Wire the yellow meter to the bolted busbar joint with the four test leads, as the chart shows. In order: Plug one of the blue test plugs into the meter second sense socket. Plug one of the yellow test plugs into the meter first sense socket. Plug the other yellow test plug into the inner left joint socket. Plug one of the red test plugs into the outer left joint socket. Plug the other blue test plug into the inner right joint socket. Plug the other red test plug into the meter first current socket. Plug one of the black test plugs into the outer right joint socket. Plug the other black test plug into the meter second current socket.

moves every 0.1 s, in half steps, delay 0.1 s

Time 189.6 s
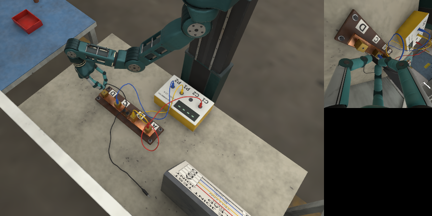C562 R438768422560575472567434468014t500475652i508505649m490506650e480723427

hold
R500512500504500502500
R500522502506500500500
R500522502506500500500
R498516500
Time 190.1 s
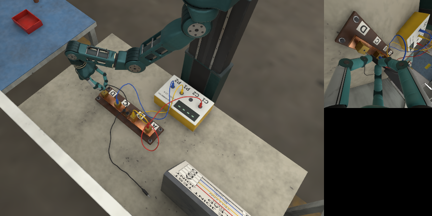C562 R438771422560576474567435465014t500475652i508505649m490506650e480723426

R502510498
R504506496
R502504496
R502506496
R500506498
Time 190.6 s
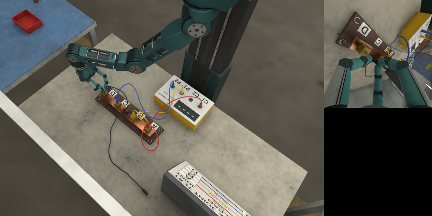C562 R438773421560576475568435465014t500475652i508505649m490506650e481724426

R496504502
R492500505
R489498507
R487500507
R487500507
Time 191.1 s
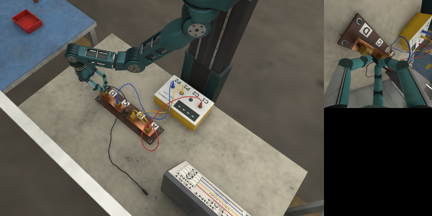C562 R436773422560576475568435465014t500475652i508505649m490506650e479722426

R488502505
R490502503
R494502502
hold
hold
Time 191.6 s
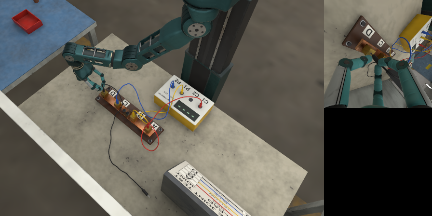C562 R434773423560576475567435465014t500475652i508505649m490506650e477720427

hold
R500508500
R500516500
R500520498
R500522498
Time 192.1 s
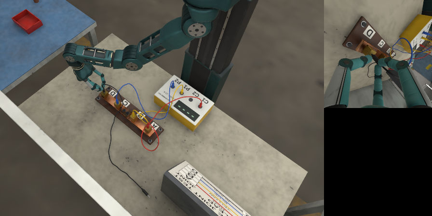C562 R434775423560576475567435465014t500475652i508505649m490506650e477720427

R500524498
R500526500
R500522500
R500518500
hold
